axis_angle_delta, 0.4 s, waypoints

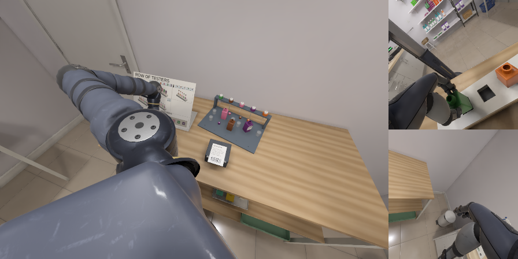R 351 -437 486, 0 0 -100, 100 0 0, 96, tips 15 -12 123, 21 106 124, 4 106 125, -13 107 122, -28 104 102. L 94 596 110, -1 0 -100, 62 78 0, 30, tips 15 -24 124, 24 -69 125, 6 -69 125, -10 -43 56, -22 -42 51. Base. Head 63 51. Camera 85 68 685, 29 56 -77, 89 -46 0

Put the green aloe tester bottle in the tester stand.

right position: 0.0 0.0 0.0
left position: 0.0 0.0 -2.2; rotation: 0.25 -0.97 0.04 0.6; gripper: 1.5; thumb: 0.3 -3.1 -1.1; index: -0.2 1.7 -0.5; middle: 0.0 1.6 -0.6; ring: 0.0 0.0 0.0; little: 0.0 0.0 0.0
base: 0.0 0.0 0.0
head: -0.1 0.0
